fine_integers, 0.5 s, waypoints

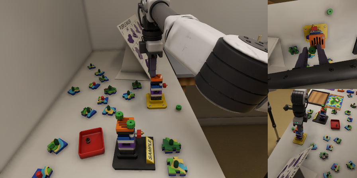R 644 -331 127, 1 -1 -100, -3 100 -1, 26. Base. Camera 740 219 386, -4 -86 -51, -100 8 -5
64402,-33085,12741,-484,31321,-125,2600,0,0,0

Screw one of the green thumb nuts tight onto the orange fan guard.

64401,-33087,12774,-18029,25706,-152,2659,14,-4,1
